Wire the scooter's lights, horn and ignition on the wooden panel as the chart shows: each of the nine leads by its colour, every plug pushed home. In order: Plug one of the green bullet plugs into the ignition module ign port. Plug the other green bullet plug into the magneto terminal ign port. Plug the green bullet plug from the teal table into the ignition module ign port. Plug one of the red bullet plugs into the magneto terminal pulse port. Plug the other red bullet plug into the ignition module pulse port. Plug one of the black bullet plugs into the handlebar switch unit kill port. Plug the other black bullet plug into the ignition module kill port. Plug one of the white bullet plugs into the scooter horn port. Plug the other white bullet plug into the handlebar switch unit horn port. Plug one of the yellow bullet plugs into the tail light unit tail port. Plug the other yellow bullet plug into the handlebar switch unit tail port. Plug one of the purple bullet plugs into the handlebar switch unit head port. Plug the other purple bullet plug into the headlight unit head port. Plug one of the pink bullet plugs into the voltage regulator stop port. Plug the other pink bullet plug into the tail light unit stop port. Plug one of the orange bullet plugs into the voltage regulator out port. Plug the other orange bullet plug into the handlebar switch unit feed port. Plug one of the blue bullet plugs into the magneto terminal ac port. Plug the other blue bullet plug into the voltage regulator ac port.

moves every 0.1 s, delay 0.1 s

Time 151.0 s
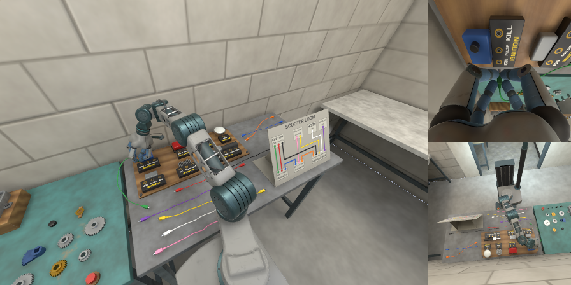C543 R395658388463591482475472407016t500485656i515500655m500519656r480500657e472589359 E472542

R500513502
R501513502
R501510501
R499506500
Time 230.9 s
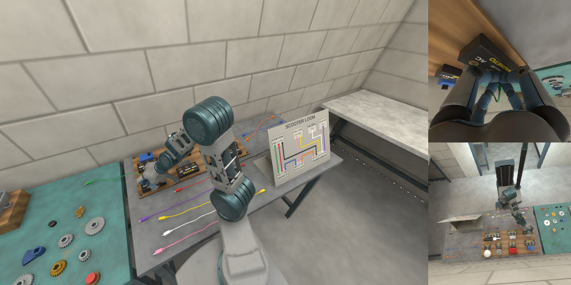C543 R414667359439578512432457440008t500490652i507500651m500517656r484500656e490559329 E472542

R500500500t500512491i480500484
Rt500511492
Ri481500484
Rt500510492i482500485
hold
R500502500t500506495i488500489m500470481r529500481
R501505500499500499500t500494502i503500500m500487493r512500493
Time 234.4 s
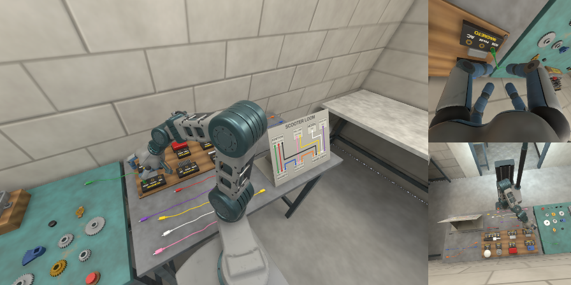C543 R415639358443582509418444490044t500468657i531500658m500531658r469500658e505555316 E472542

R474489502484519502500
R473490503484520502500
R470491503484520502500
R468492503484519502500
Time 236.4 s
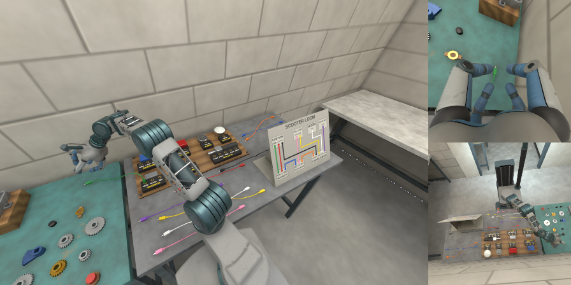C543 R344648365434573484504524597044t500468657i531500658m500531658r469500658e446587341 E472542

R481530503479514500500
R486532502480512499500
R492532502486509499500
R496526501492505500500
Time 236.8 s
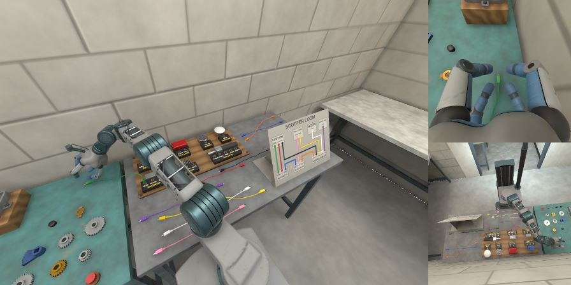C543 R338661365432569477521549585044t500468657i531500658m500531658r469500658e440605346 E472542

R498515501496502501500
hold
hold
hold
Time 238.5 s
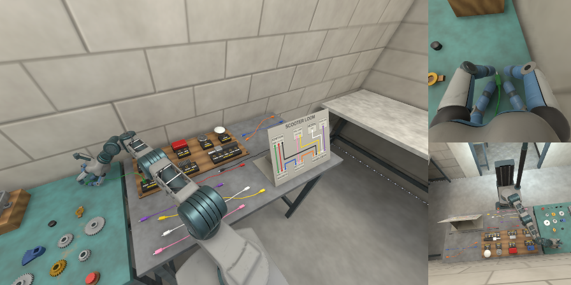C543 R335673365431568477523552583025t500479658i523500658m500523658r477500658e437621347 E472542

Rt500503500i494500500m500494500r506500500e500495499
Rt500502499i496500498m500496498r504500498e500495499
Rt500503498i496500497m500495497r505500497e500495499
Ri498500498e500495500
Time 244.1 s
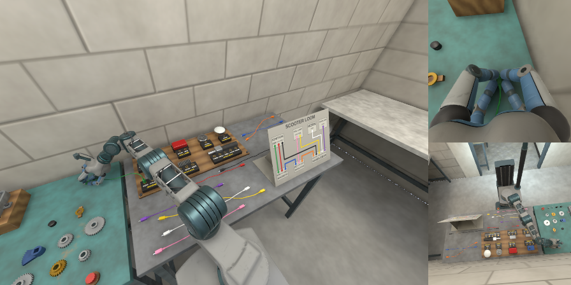C543 R335673365431568477523552583015t500485656i515500656m500519657r481500657e437621347 E472542

R500501500
R500501501
R500502501
R500500500
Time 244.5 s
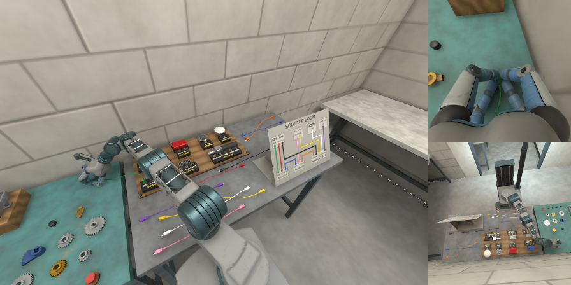C543 R335674366430568477523552583015t500485656i515500656m500519657r481500657e437621347 E472542

R500497500
R500491500
R501484501
R503479501
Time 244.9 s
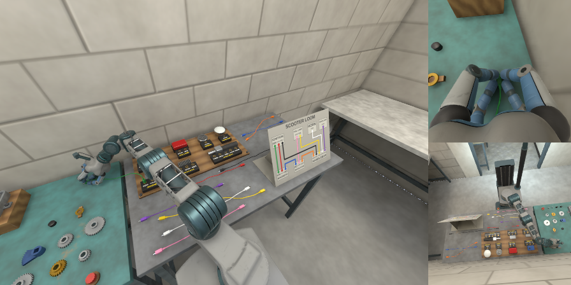C543 R335670366430568477523552583015t500485656i515500656m500519657r481500657e438619347 E472542

R505477502e505469499
R505481501e505470498
hold
R501499500
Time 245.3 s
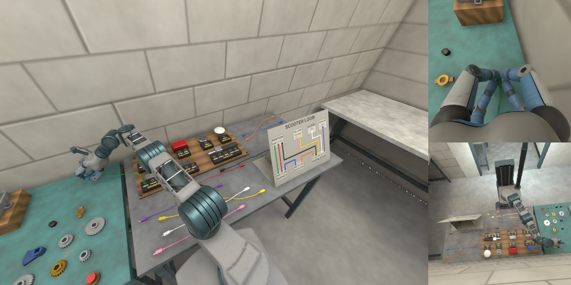C543 R337663366430568477523552583015t500485656i515500656m500519657r481500657e438611347 E472542

hold
hold
hold
hold
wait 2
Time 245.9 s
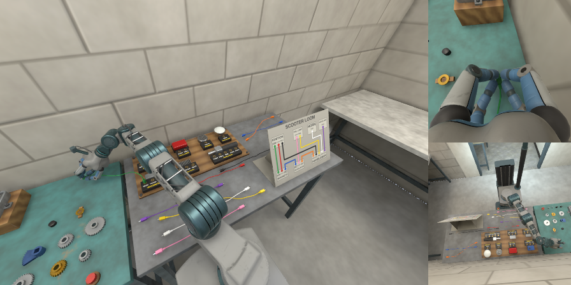C543 R337663366431568476523552582015t500485656i515500656m500519657r481500657e439611347 E472542

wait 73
R500498500501500500500
R502489501506501499500
R505479501511501497500
R513475501517500495500
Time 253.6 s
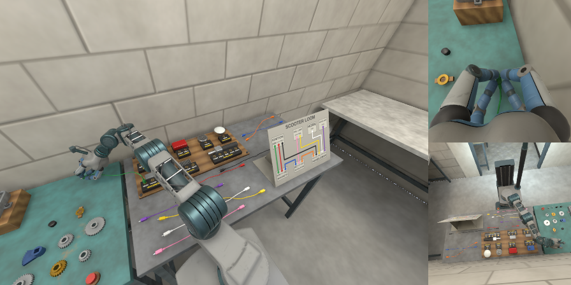C543 R337661367431570481524547585015t500485656i515500656m500519657r481500657e439599343 E472542

R519478505521499492500
R525480506522499490500
R528483507522498489500
R532487509521497487500
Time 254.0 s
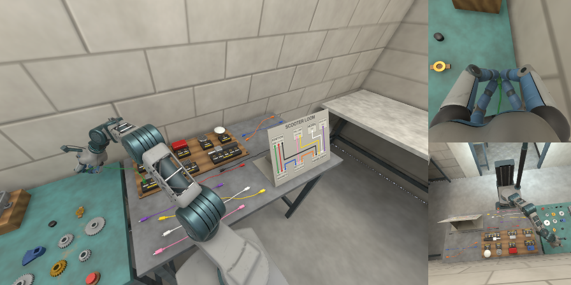C543 R346652369439579501526518595015t500485656i515500656m500519657r481500657e444578331 E472542

R534490510520497486500
R535492510519497485500
R535494510519496483500
R534497510518496482500
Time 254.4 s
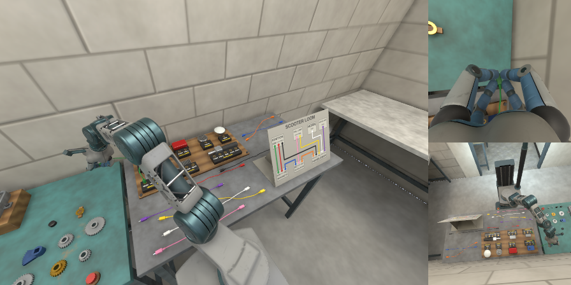C543 R361648374454586522521486597015t500485656i515500656m500519657r481500657e448569321 E472542

R534500510517496482500
R533502509516496481500
R531503509515496481500
R528506509514496480500
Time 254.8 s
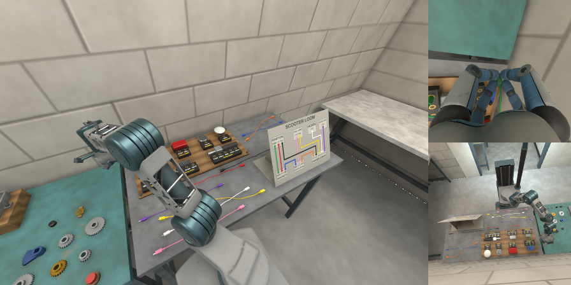C543 R376648378475588540507460591015t500485656i515500656m500519657r481500657e448567314 E472542

R526508509513496479500
R523510507513496479500
R519512506512496479500
R515513505511496478500
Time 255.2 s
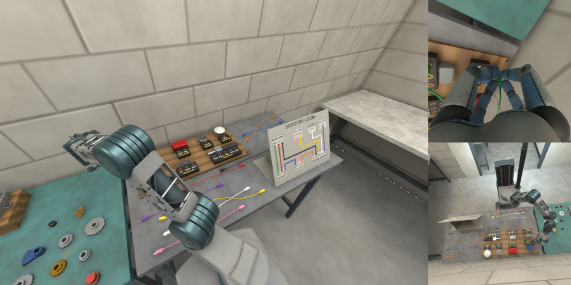C543 R387652382496583555487445582015t500485656i515500656m500519657r481500657e441570310 E472542

R511514504510497479500
R507515501508498484500
R503514500505499489500
R502509501503500494500
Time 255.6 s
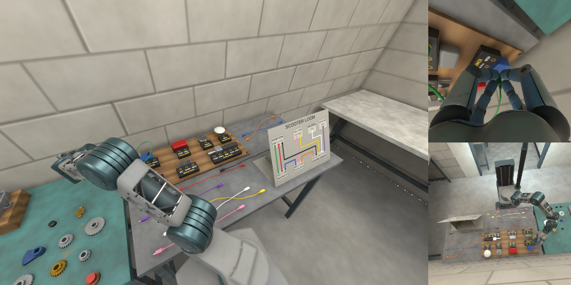C543 R392657384514575565468441574015t500485656i515500656m500519657r481500657e431578309 E472542

hold
hold
R499500500500500500500
R499500500
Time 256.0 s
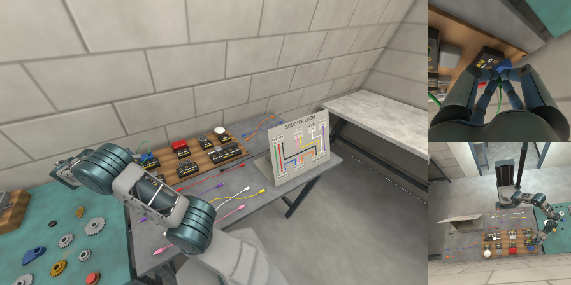C543 R392658384517573566466441573015t500485656i515500656m500519657r481500657e430580308 E472542

hold
hold
hold
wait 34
R500508500
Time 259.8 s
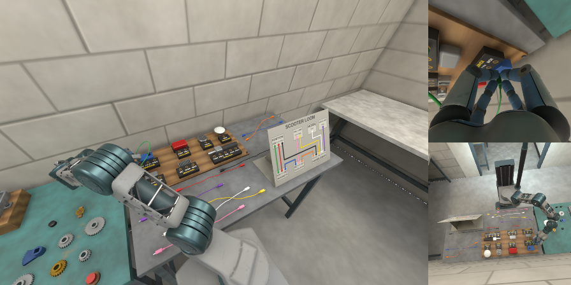C543 R392658384517573566466441574015t500485656i515500656m500519657r481500657e430580308 E472542

R501515499
R501515500
R500509500
R501505502
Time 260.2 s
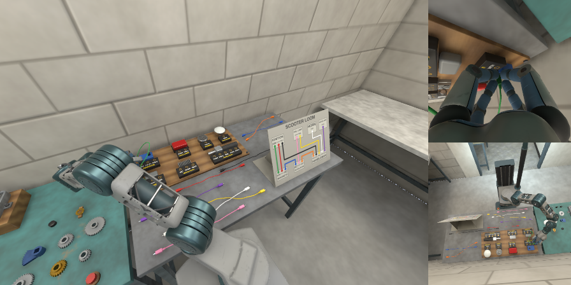C543 R393663384517573566466441574015t500485656i515500656m500519657r481500657e428582309 E472542

R501503503
R501502502
R500502500
R500502499
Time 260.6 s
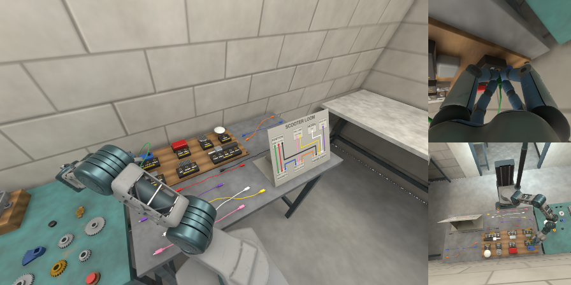C543 R393665385517573566466441574015t500485656i515500656m500519657r481500657e428582310 E472542

hold
R500501500
hold
hold
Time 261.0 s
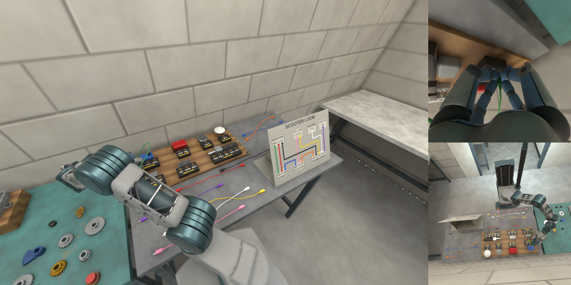C543 R393665384517573566466441573015t500485656i515500656m500519657r481500657e428582309 E472542

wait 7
Rt500502500i497500499m500492497r507500497
Rt500510495i486500492m500481490r519500490
Rt500517490i474500483m500469481r530500481
R500502501t500518488i473500480m500466476r534500476
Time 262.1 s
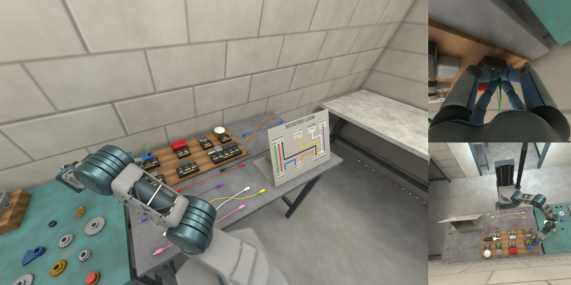C543 R393665384517573566466441573009t500490654i510500653m500518657r482500657e428582309 E472542

R500503501t500511493i482500488m500473483r527500483
R500505501t500504498i492500495m500482490r519500490
R500507500t500498501i501500500m500490496r510500496
R500510500t500493503i508500503m500498499r502500499
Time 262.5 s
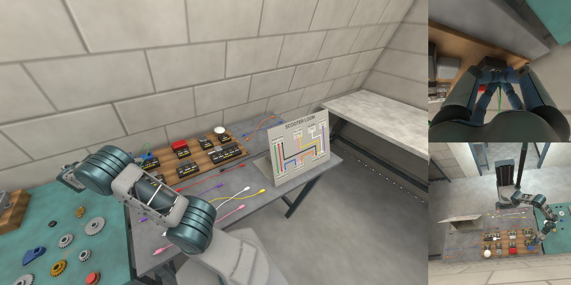C543 R393666385517573566466441573008t500490653i509500653m500517656r482500656e428583310 E472542

R499513501
R500513502
R500510501t500503499i491500495m500483492r517500492
R500510501t500511494i478500486m500470482r530500482
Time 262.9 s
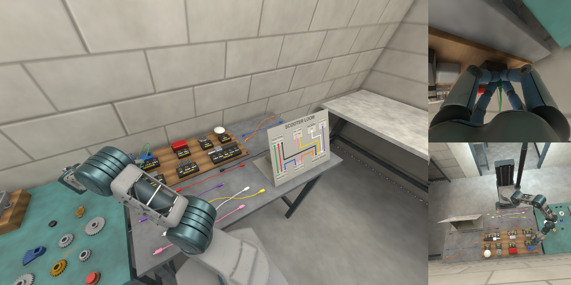C543 R392668385517573567467441573011t500490653i513500654m500519657r481500657e427584310 E472542

Rt500515490i473500480m500465475r535500475
Rt500513491i474500482m500466476r535500476
hold
Ri476500483r534500477
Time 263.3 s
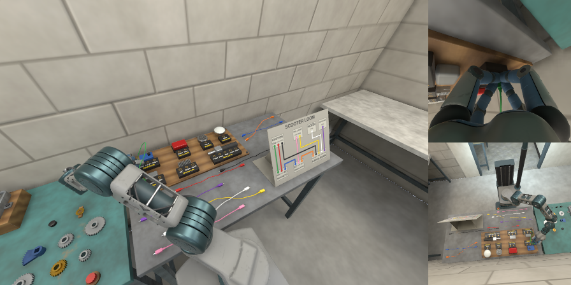C543 R392668385517572567467440573004t500493651i510500652m500516656r482500656e427584310 E472542

Ri475500483
hold
Rt500512493i477500484m500469478r532500478
R501506501t500507497i484500490m500476485r525500485
R501505501t500503499i489500494m500481489r520500489
Rt500501500i493500497m500486492r516500492
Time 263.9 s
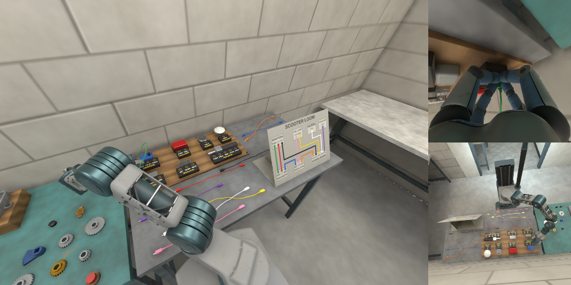C543 R392668385517573567466441573005t500493652i510500652m500517656r482500656e427584310 E472542

R500505501t500499501i495500499m500488494r513500494
Rt500498502i497500500m500490495r511500495
Rt500497502i498500500m500491496r510500496
Ri499500500m500492496r509500496
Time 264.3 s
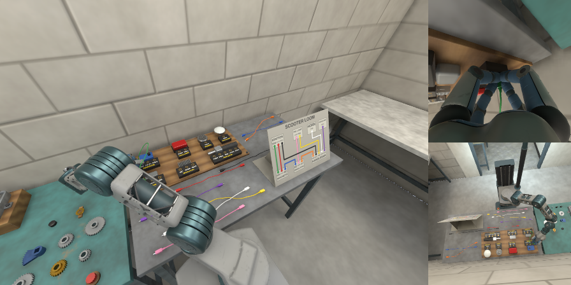C543 R392668385517573566466441573007t500492652i510500653m500518657r481500657e427584310 E472542

Rt500497502
R500505501t500494503i502500501m500494497r506500497
Rt500488504i508500503m500501499r500500499
Rt500484505i514500504m500506500r495500500
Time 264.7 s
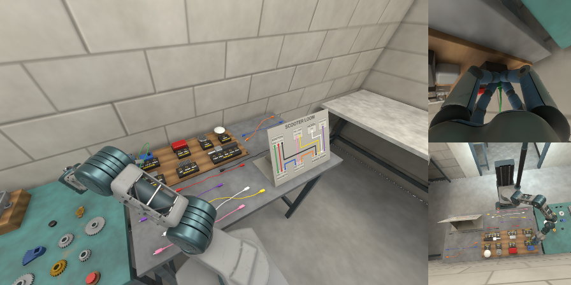C543 R392668385517573566467441573008t500492652i511500653m500518657r481500657e427584310 E472542

R500504501t500482506i514500505m500507501r494500501
R500504500t500481506i515500505m500507501r494500501
Rt500479506i512500504m500504500
R501500500498500496500t500477507i504500501m500501500r499500500
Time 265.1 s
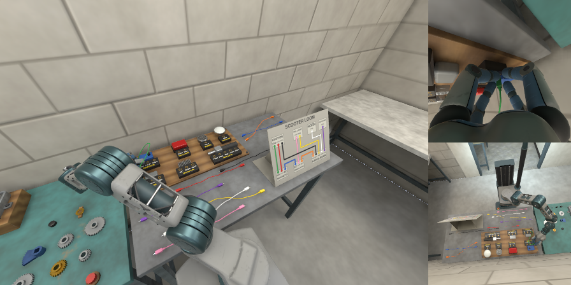C543 R392667385517573566467441573019t500487652i524500657m500525658r475500658e427583310 E472542

R502495501496500491500t500476508i499500500
R502493504496500489500t500477508i498500500
R502493505496500489500t500488505i496500500m500497500r504500500
R502495503497500493500t500508501i495500500m500490500r506500500
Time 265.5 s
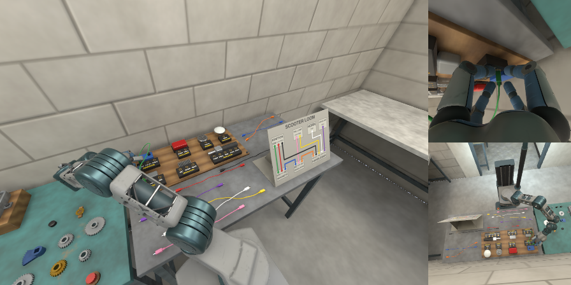C543 R393664386525574563460448576037t500470658i526500658m500526657r474500658e424589311 E472542

R501499501499500497500t500516499i494500500m500493500
R500499501t500513498i494500500m500495500r506500500
Rt500508499i494500500m500496500r506500500
R500500500t500504499i497500499m500497499r504500499
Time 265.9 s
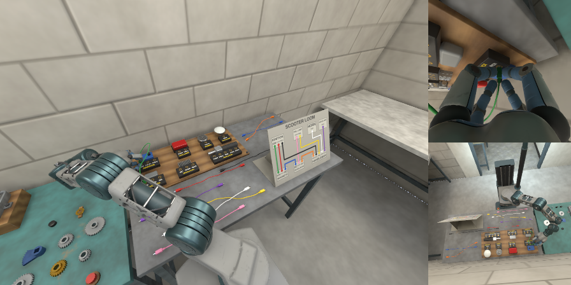C543 R393663386528574562458452577018t500482658i519500658m500518657r481500658e423591311 E472542

Rt500507497i493500496m500492496r508500496
R500500500t500501500i498500500m500499500r502500500
R500501500
R500501500t500501500i501500501m500499500r502500500
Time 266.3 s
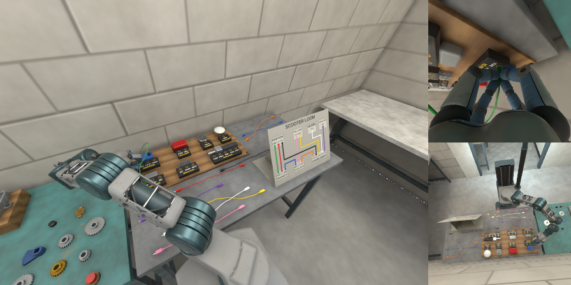C543 R393663386528574562458452577011t500486657i514500656m500516657r484500657e423591311 E472542

R500502500t500505498i494500497m500493497r508500496
R500504501t500506497i493500496m500492496
R500506500t500504498i496500498m500494497r506500497
R500507500t500502499i499500499m500496498r504500498
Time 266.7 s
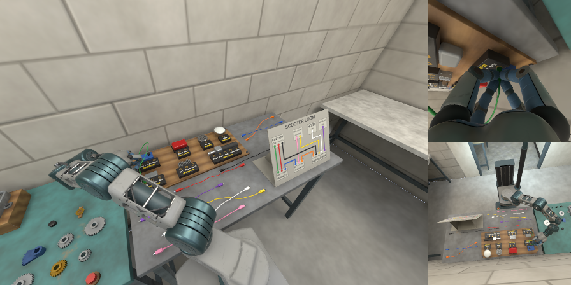C543 R393664386528573562458451577009t500488656i512500655m500515657r485500657e423591311 E472542

R500508501t500501500i501500501m500497499r503500499
R500509501t500500501i502500501m500497499r502500499
R500510501m500498499r502500499
R500510501t500499500
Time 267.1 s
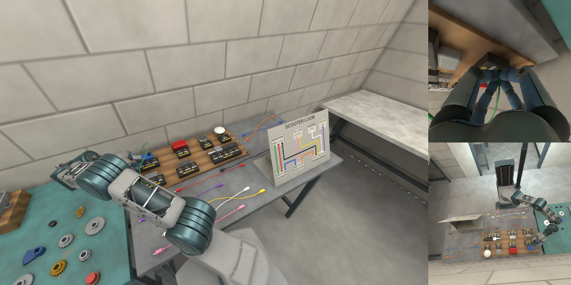C543 R393665386528573562458451576009t500488657i513500656m500516657r484500657e422592312 E472542

Rt500499500i501500501m500497499r503500499
Rt500497500i503500501m500498499r503500499
Rt500492501i508500501m500502499r499500499
Rt500488501i511500501m500506499r495500499
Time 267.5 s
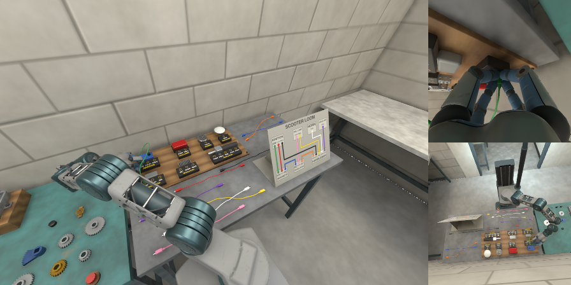C543 R393667386528573562458451577013t500487656i513500656m500519658r480500658e422592312 E472542

Rt500487502i512500502m500507500r494500499
Rt500486502i513500502m500507500r494500499
Rt500487503i513500503m500503500r497500500
Rt500486504i513500504r499500500
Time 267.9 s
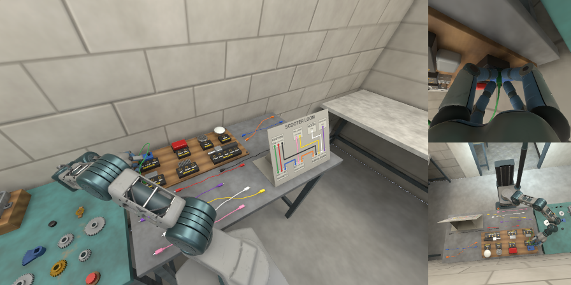C543 R393666387528573562458451577026t500481654i519500655m500526657r474500657e422592312 E472542

Rt500487504i513500504
Rt500493503i506500502m500497499r503500499
R500505500t500499501i497500500m500491497r509500497
R500504500t500504499i491500497m500486494r514500494
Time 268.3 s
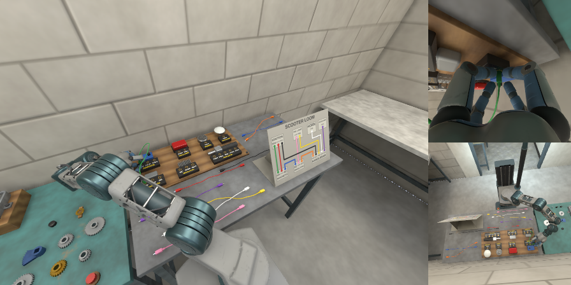C543 R393666387528573562458451577027t500479655i522500655m500525657r475500657e422592312 E472542

R500502500t500504498i490500496m500487494r513500494
R500498500t500494503i507500503m500506502r494500502
R500494500t500492504m500509504r491500504
R500490500m500510504r490500504
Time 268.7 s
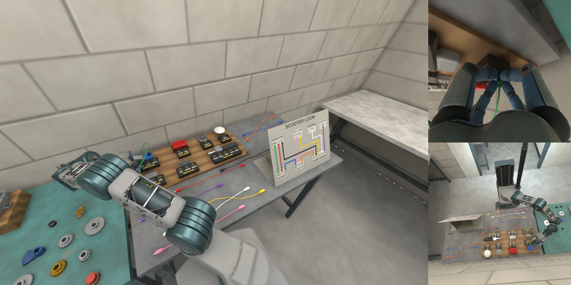C543 R394666386528574562458452577023t500479655i518500654m500520655r480500655e423591311 E472542

R500488500m500505502r496500502
R500483500m500501500
R500477500m500498500
R500469500r501500499
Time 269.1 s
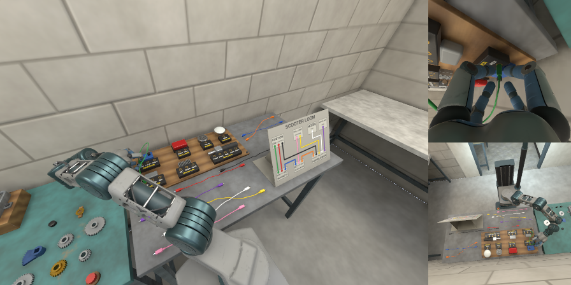C543 R393660386528574562458452577034t500474658i525500657m500527658r473500658e424589311 E472542

R501464500m500499500
R501474500t500501500
R500490500
R500499500
